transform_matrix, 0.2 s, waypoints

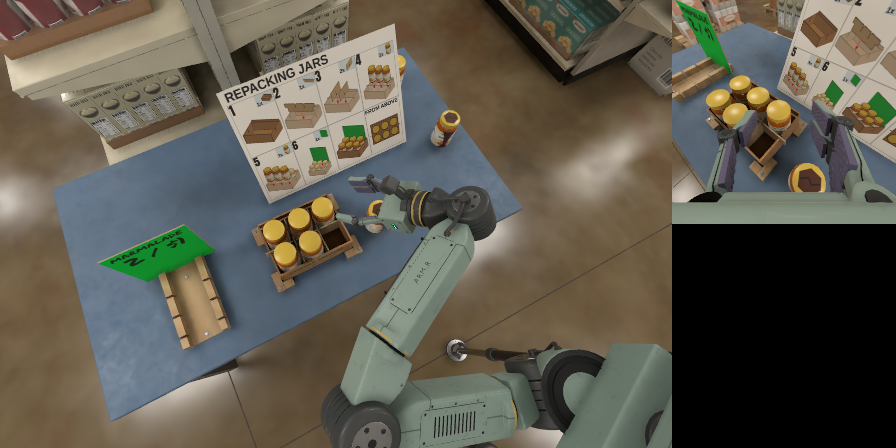R 716 -48 177, 79 24 -57, 29 -96 0, 68. Base. Camera 563 184 823, 21 -25 -94, -76 -65 0
matrix: 0.542 0.287 0.790 0.716 0.165 -0.958 0.235 -0.048 0.824 0.003 -0.567 0.177; gripper: 0.068
base: 0.000 0.000 0.000

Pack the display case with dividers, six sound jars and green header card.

matrix: 0.541 0.282 0.793 0.692 0.164 -0.959 0.229 -0.148 0.825 0.006 -0.565 0.182
base: 0.000 -0.001 0.000
